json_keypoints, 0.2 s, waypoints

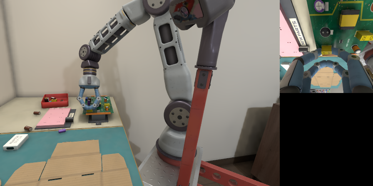R 710 117 866, -23 27 -94, -73 -68 -1, 19, tips 17 -17 146, 18 18 146, -18 5 142, -18 -5 142. Base. Camera 224 591 1129, 43 -87 -26, -88 -46 8
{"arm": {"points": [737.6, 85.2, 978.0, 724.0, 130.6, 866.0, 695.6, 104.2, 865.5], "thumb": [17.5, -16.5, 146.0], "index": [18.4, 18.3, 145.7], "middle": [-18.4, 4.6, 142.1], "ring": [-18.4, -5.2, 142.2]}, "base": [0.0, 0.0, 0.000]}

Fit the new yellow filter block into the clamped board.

{"arm": {"points": [736.7, 85.7, 967.1, 716.6, 126.8, 855.4, 698.9, 110.3, 855.2], "thumb": [18.3, 11.8, 131.5], "index": [19.4, -22.6, 122.0], "middle": [-18.4, -20.7, 125.4], "ring": [-18.4, 21.4, 124.5]}}
